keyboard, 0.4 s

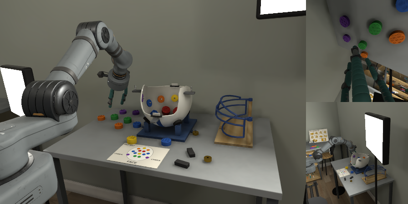R -223 328 1159, -28 78 55, 42 62 -66, 61. Base. Camera 437, -2 29 96, 100 7 0

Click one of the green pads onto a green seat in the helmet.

> a13 f35 w15 e2 j3
